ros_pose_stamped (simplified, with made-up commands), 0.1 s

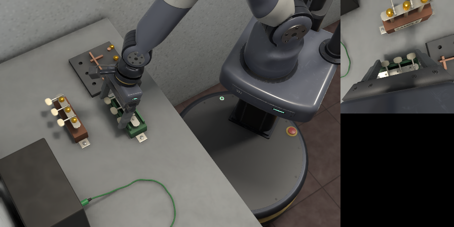R 397 -302 56, 31 -18 -93, -50 -86 0, 97. Camera 904 104 1116, -46 -22 -86, -48 88 4
pose: {position: {x: 0.3969, y: -0.3020, z: 0.0561}, orientation: {x: 0.949, y: -0.257, z: 0.177, w: 0.045}}
gripper: {position: 0.0966}

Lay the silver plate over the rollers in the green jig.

pose: {position: {x: 0.3971, y: -0.3022, z: 0.0558}, orientation: {x: 0.949, y: -0.257, z: 0.177, w: 0.046}}
gripper: {position: 0.1099}
